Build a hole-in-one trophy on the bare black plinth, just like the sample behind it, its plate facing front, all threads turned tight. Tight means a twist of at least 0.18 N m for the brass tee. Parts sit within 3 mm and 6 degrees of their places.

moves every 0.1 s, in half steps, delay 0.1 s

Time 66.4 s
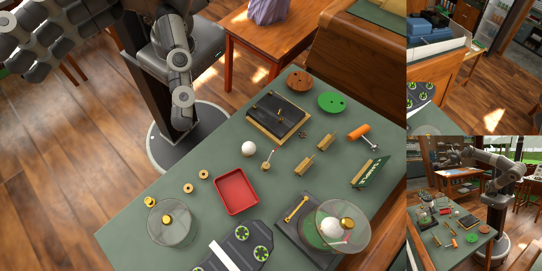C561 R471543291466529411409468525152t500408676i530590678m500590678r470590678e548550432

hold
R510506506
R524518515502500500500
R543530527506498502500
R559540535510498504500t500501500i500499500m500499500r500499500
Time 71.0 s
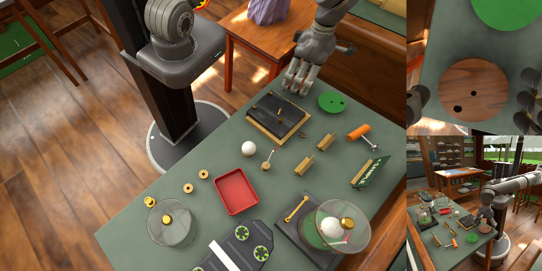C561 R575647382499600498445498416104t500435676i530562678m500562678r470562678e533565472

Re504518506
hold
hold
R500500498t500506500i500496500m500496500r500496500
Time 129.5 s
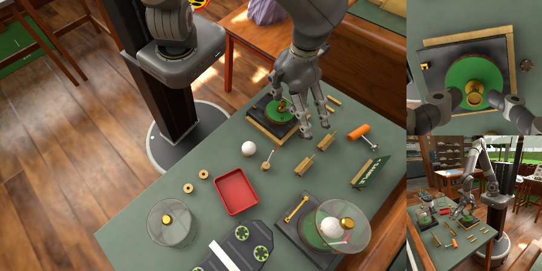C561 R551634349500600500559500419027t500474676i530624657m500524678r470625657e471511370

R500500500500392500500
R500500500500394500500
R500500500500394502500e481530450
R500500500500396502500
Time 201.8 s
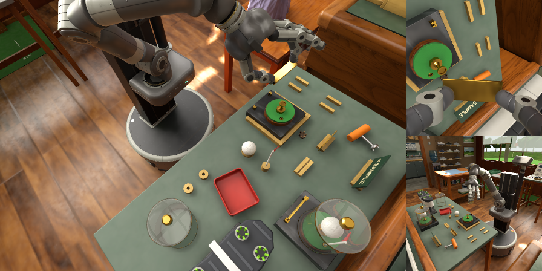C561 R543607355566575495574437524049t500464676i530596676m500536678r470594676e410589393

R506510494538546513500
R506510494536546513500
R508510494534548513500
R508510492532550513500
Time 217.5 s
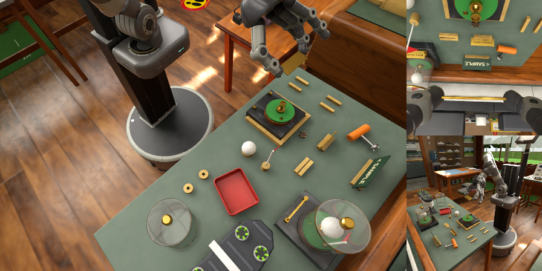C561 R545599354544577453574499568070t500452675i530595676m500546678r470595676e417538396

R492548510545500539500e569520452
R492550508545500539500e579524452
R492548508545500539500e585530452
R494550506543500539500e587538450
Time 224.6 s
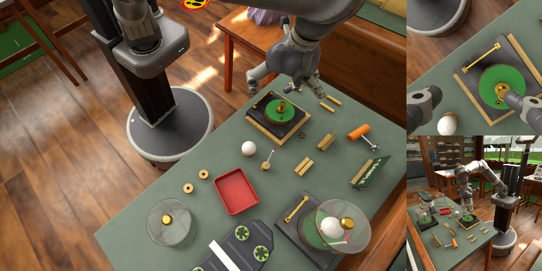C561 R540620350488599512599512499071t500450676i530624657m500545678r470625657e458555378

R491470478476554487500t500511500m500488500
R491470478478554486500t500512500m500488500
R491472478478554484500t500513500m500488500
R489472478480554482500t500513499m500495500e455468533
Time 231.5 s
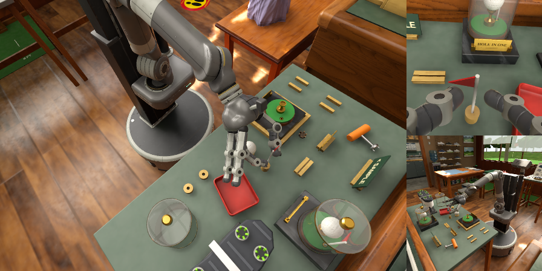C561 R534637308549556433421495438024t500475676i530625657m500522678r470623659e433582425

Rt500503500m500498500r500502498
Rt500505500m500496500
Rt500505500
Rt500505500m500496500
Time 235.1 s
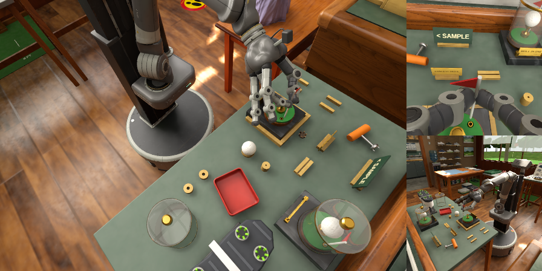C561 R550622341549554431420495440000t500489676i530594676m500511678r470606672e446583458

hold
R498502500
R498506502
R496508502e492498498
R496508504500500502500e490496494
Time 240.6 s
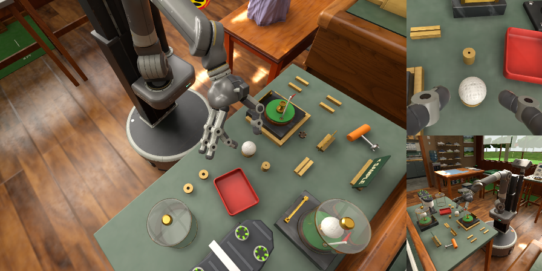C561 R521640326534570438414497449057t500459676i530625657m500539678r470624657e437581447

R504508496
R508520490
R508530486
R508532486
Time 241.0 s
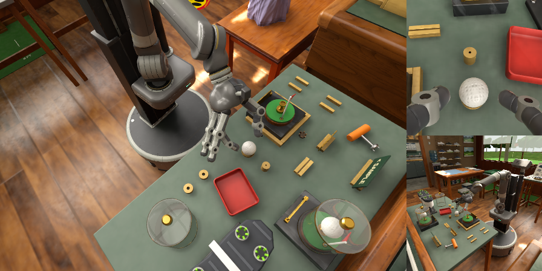C561 R522644324534571438414497449057t500459676i530625657m500539678r470624657e438581445

R508528488
R506522490
R504514492
hold
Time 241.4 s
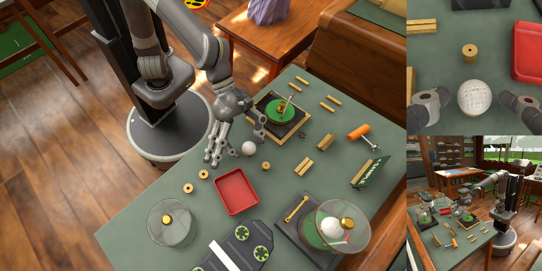C561 R523649322534571438414497449057t500459676i530625657m500539678r470624657e438581440

R500502500
hold
Rt500508500m500492500
Rt500512500m500488500
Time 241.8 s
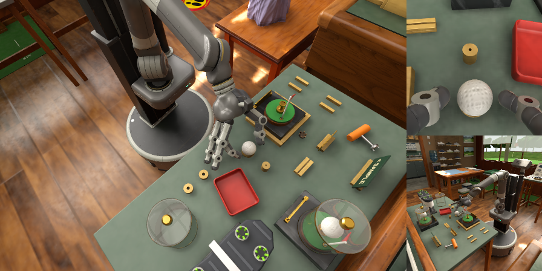C561 R523650322534570438414497449057t500459676i530625657m500539678r470624657e438581439

Rt500512500m500488500
Rt500512500m500488500
Rt500501499m500497499
Rt500503498i500496503m500492497r500497503
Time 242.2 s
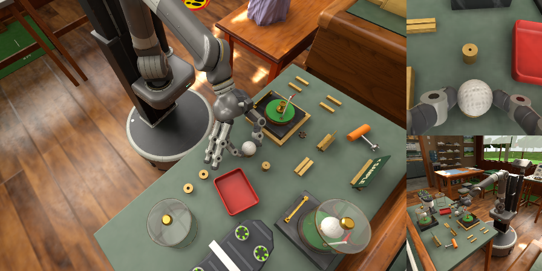C561 R523650322534570438414497449038t500469677i530625657m500530679r470624657e438581439

Rt500506497i500493506m500486495r500493506
Rt500509497i500493506m500485495
Rt500510498i500492506m500485496r500492506
Ri500492506r500492506
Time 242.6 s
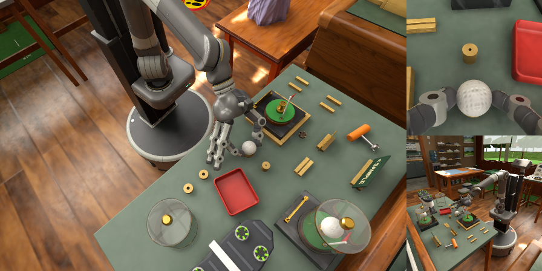C561 R523650322534570438414497449037t500468675i530618662m500529678r470618662e438581439

Ri500492506r500492506
Ri500492505r500492505
Ri500492505r500492505
R500492500i500492505r500492505
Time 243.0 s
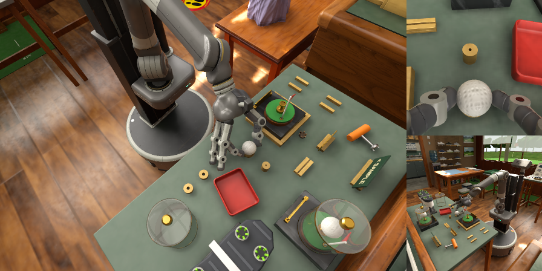C561 R523650322534570438414497449037t500468676i530607670m500529678r470608670e438581439

R498478502i500492505r500492505
R498464514i500492504r500493504
R499454532
R507448550500498500500
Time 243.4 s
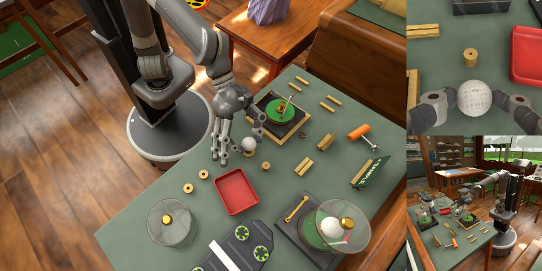C561 R523643325534570438414497449037t500469676i530598675m500529678r470600675e438581444

R519442564i500496501
R532442571
R546446571
R559452565500498500500
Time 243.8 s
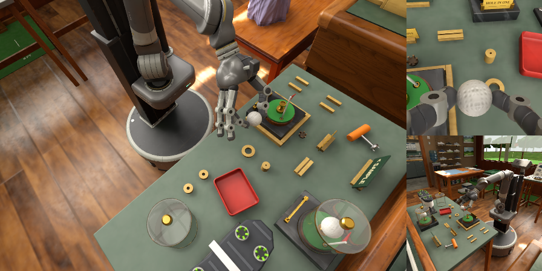C561 R530630340535570438414497449037t500469676i530594676m500529678r470599675e437581455

R569458556
R571472542
R565492525
R552506511
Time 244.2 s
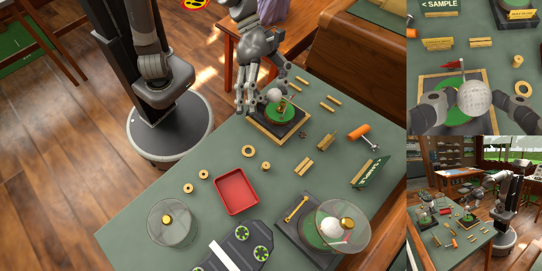C561 R545624350535570438415497448037t500468676i530594676m500529678r470599675e439581449

R530518503
R512518500500498500500
R504510502
hold
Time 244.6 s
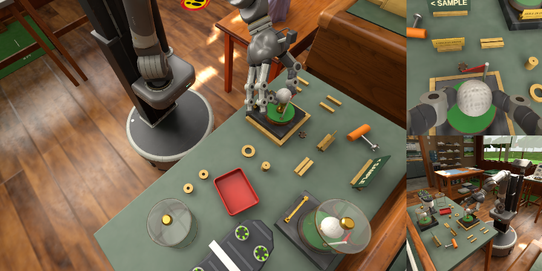C561 R549627351535570438415497448037t500468676i530594676m500529678r470599675e440581445

hold
hold
R502500498
R504502496
R504506494
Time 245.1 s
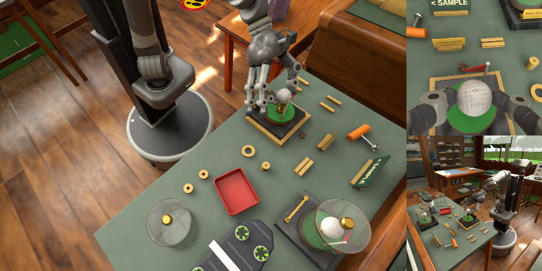C561 R549628351536570439415497447037t500468676i530594676m500529678r470599675e440581444

R504508496
R502508498
R500510500
R500508500
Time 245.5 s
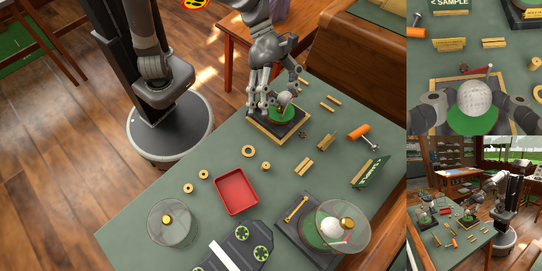C561 R550629350536570439415497447037t500468676i530594676m500529678r470599675e440581442

R500504500
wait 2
Rt500505499m500492498r500499500
Rt500501500m500499500r500499500
Rt500499500m500501500r500501500
Rt500497500m500502500r500501500
Rt500496500m500503500
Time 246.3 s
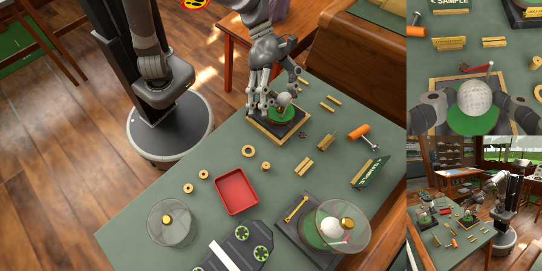C561 R550630350536570438415497447039t500468676i530594676m500531678r470598675e440581442

Rt500493500i500507497m500507500r500505497
Ri500515492m500506500r500513492
Ri500522488r500519487
Ri500517489r500518487
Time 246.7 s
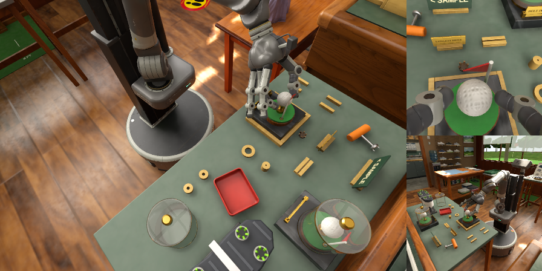C561 R550630350536570439415497447052t500461676i530603672m500537678r470607671e440581442

Ri500513491r500513490
Ri500510492r500508493
hold
Ri500505496r500503498
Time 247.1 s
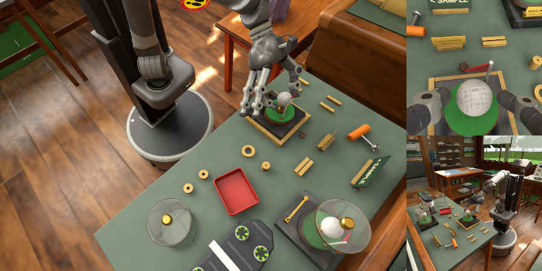C561 R550630350536570438415497447054t500460676i530619661m500538678r470622659e440581442

Ri500503498
hold
R496494506
R492480516
R483468524e501504548
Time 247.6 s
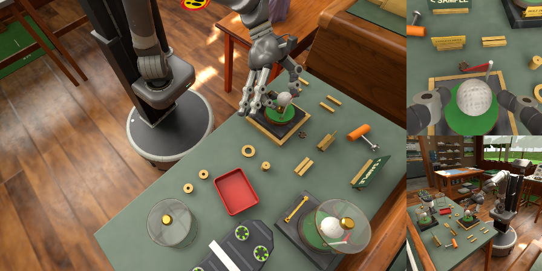C561 R549629351536570439415497447054t500460676i530625657m500538678r470625657e440581445

R476464519e501504554
R464464507500502500500
R448464487502504500500
R437466469502506500500t500505500m500495500
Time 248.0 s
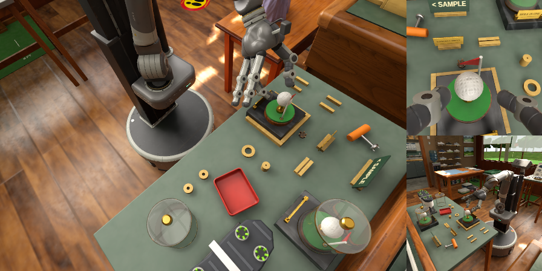C561 R544622354535570438415497448054t500460676i530625657m500538678r470625657e440581454

R427468452500508502500
R423472442500510502500t500505500m500495500
R423476438500512500500t500502500
R425478434500512500500t500505499i500498501m500493499r500498502
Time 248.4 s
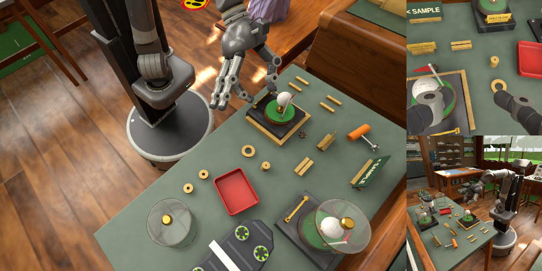C561 R528615344532570437412497453046t500464676i530625657m500533678r470625657e438582457

R425480434500512502500t500502500i500499500m500498500r500499500
R426484430500512502500t500506499i500498502m500492498r500498502
R428486430498510500500t500501500i500502499m500501500r500501499
R430488428498510500500r500504496
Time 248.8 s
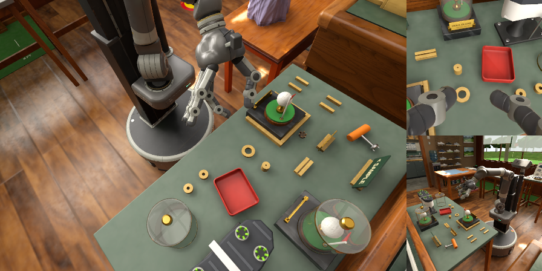C561 R512610329526571434408497461038t500467676i530623658m500529678r470622660e437581453

R432488428498512500500r500503497
R432492428500512500500r500503497
R432492426498510500500i500501499r500504496
R432494424498510500500
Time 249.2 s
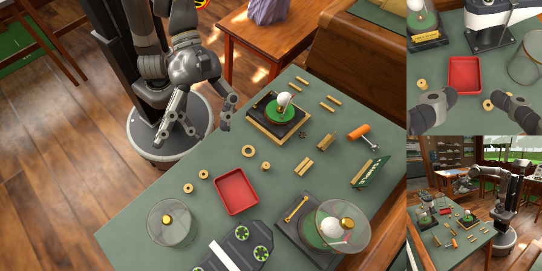C561 R494608310520571432405497469038t500468676i530624658m500530678r470622660e436581442

R434498424498510500500r500504496
R436502421496512500500i500502498
R440504421496512500500
R448510423498510500500r500503497
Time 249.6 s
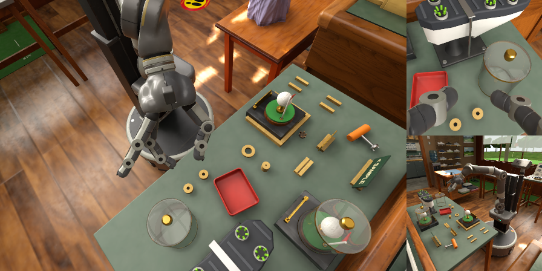C561 R481608295515570430403497476038t500468676i530623658m500530678r470622659e435581433

R458516427498506500500
R471520439496504500500
R485520458
R499516476
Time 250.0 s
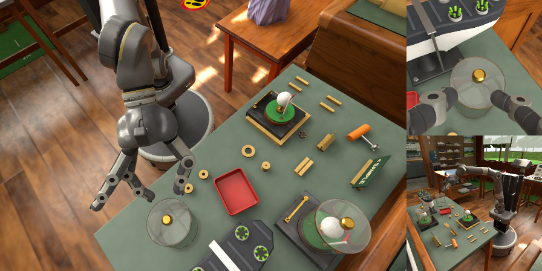C561 R471611279511569429402497481038t500468676i530623659m500530678r470621660e434583420

R500508490r500503497
hold
R500498502
Rr500503497
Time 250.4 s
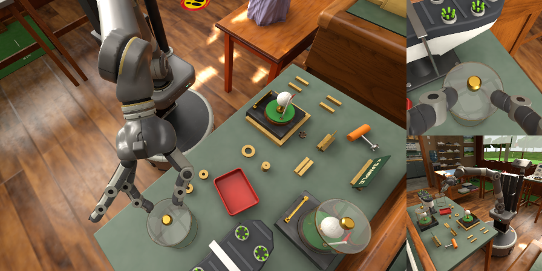C561 R471613276511568428402496481038t500468676i530623659m500530678r470620661e434583418

R502506494
R502516484500500502500
R505526474r500503497e493508472
R505526474
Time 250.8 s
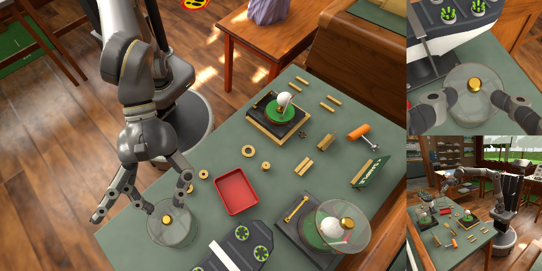C561 R471615274511568428402496481038t500468676i530623659m500530678r470619662e434584416

R501520478r500503497
R504516484r500503497
R502512488r500503497
R500506494
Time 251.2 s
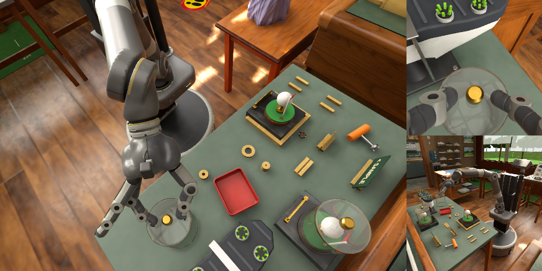C561 R472620269511569428402496481038t500468676i530623659m500530678r470617664e433585411

Rt500499500r500505496
hold
Rt500504500i500502498m500496500r500509492
hold
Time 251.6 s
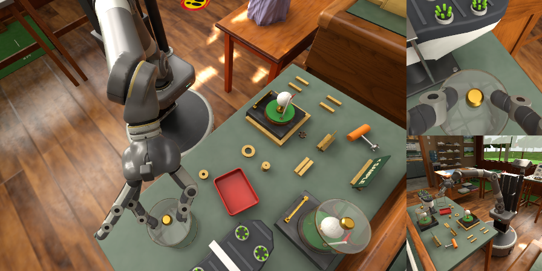C561 R472620268511568428402496481038t500468675i530623659m500530678r470618663e433586411

hold
Rt500504500m500496500
Rt500504500m500496500
Rm500496500
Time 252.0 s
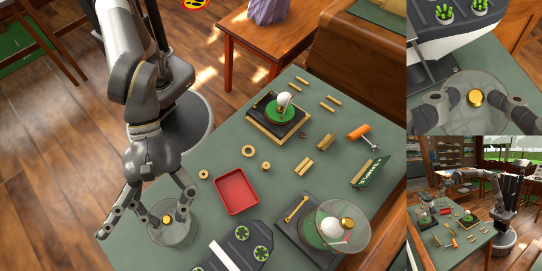C561 R472620268511568428402496481030t500471675i530622659m500525678r470621660e433586411

Rt500504500m500496500
Rt500504500m500496500
Rt500504500m500496500
Rt500504500m500501500
Rt500504500
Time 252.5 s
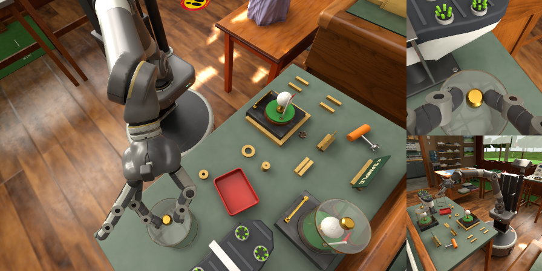C561 R472620268511568428402496481023t500475676i530622659m500521678r470621660e433586411

Rt500504500
Rt500504500
Rt500504500
Rt500503499m500495499
Rt500513495i500499500m500478492r500501499
Rt500523489i500496503m500464482r500497502
Rt500527486i500493506m500460478r500493505
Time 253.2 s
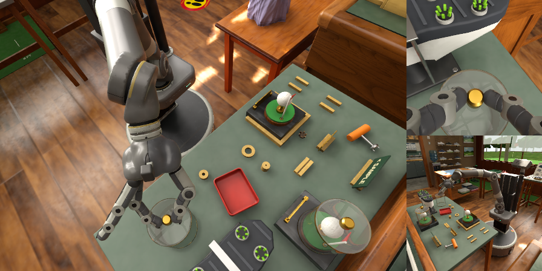C561 R472620268511568428402496481017t500480675i530620661m500520677r470620661e433586411

Rt500528486i500494505m500460478r500493506
Rt500527487i500495503r500495503
Ri500495503r500498501
Ri500497502r500497502
